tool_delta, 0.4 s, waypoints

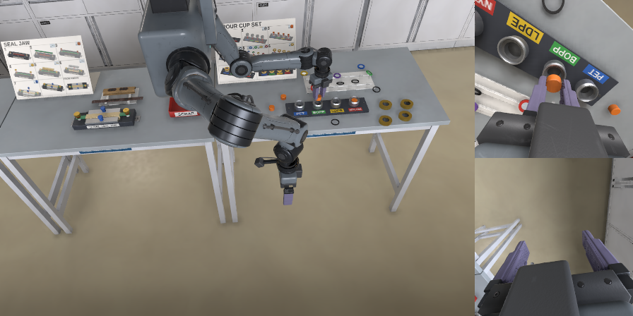R 97 1031 710, 0 100 0, 3 0 -100, 94. L 311 1181 1345, 0 100 -1, -92 0 -40, 27. Base. Camera 1265, -5 77 64, 100 6 0

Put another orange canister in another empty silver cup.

R500500500 L503500502500500500494 B500500500
